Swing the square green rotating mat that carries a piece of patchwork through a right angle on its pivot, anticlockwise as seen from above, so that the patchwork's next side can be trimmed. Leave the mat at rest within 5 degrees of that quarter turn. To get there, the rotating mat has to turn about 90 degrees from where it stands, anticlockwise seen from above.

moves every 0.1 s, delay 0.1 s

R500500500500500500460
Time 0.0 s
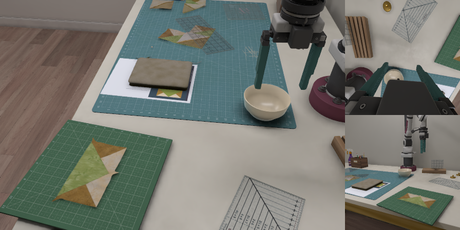C541 R553595385500600500400500502080

R495501498500500501460
R486502495499501502460
R474504490498501504460
R462507486497501506460
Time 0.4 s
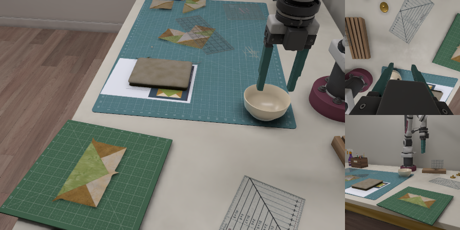C541 R548596383498600499400498503043

R453510483496502507464
R449512481496502508500
R448513481496502508500
R449515481496502509500
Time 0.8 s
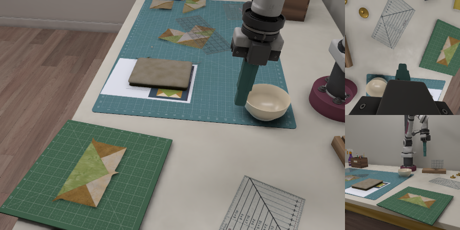C541 R529601376489599495401489506000

R449517482496502509500
R449519482496502509500
R451522482496502509500
R453525482496502509500
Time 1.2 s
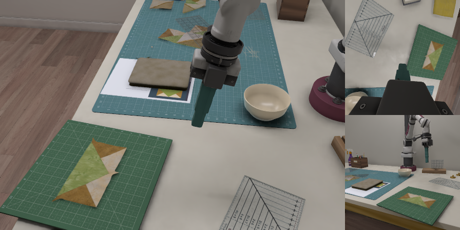C541 R507608368478597490403479509000

R454528483496502508500
R456532485496502508500
R461536486496502509500
R467540488496502509500
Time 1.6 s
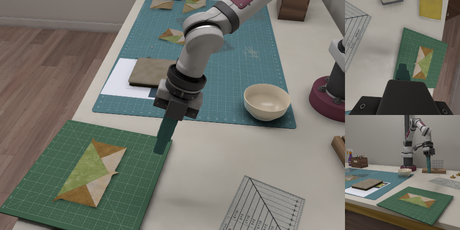C541 R489621362468594487406470513000

R474541490496502509500
R482538493496502509500
R490530496496501508500
R495521498497501506500
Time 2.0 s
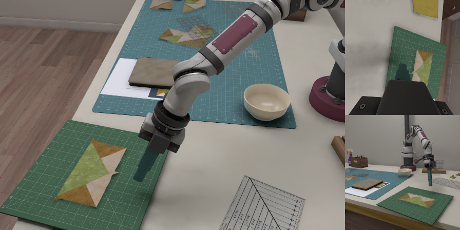C541 R479638358457589483410460518000

R498512499
hold
hold
hold
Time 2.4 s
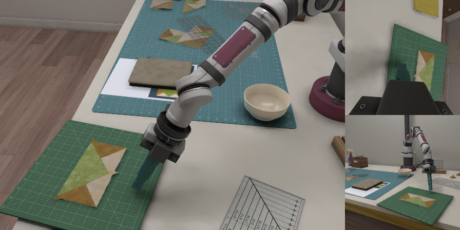C541 R478642358454587482412457519000

R500505500
R500510500
R500511500
R500509500
R502506504
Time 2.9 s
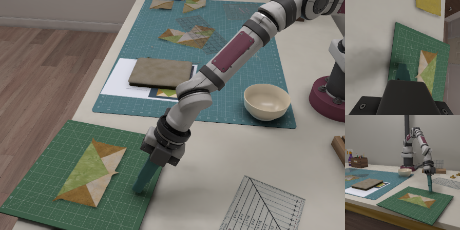C541 R478645358454587482412457519000

R504504509
R506504517500500500500
R506504523
R505504529
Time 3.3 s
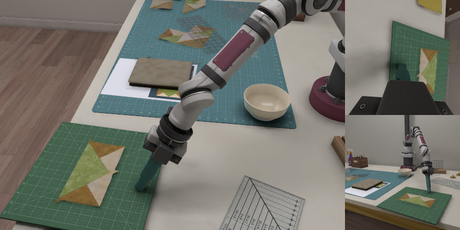C541 R480646361453586481412456519000

R502504533
R499504534
R495504533
R491505533
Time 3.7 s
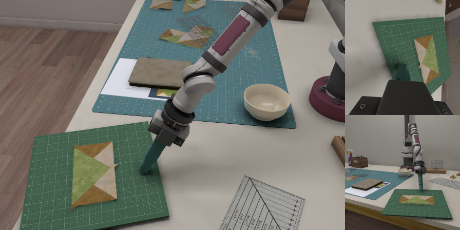C541 R481646374453586481412456519000

R488504532
R484504530
R482504529
R479504526
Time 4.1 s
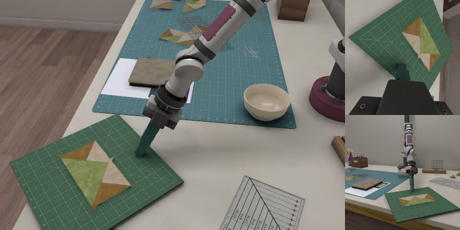C541 R476646387453587481412457519000

R478504523
R478504518
R481504514
R485504510
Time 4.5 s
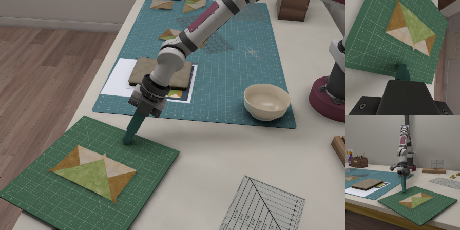C541 R467646396453587481412457519000

R491504506
R496504503
hold
hold
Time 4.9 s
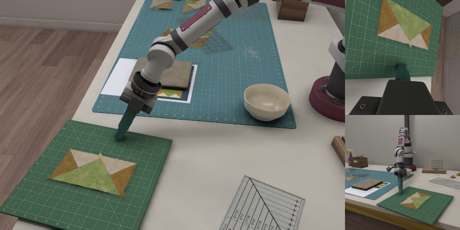C541 R462646399453586481412456519000

hold
R501497501
R501489501
R501475504
R503465507500500500540
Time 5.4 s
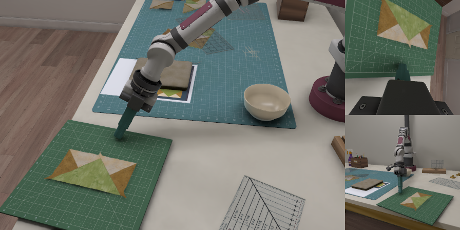C541 R463644399453586482412456519000

R505460511500500500540
R506460513500500499540
R506467512500500499540
R504478509500500500540
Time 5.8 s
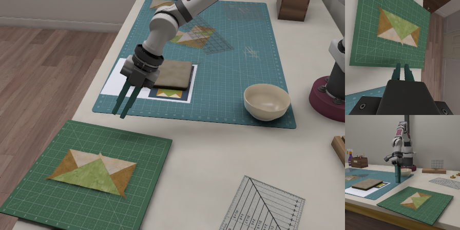C541 R464628404453586482412456519018

R502489505500500500540
R501496502500500500534
hold
hold
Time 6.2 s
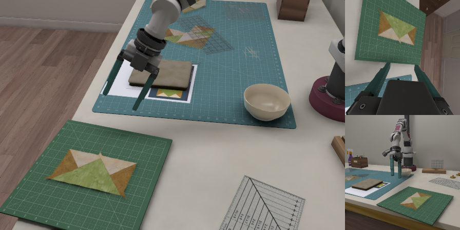C541 R466622406453586482412456519076

hold
hold
hold
hold
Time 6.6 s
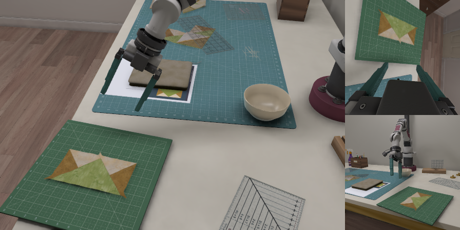C541 R466622406453586482412456519080

hold
hold
hold
hold
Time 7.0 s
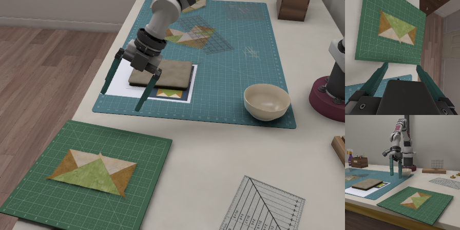C541 R466622406453586482412456519080

done
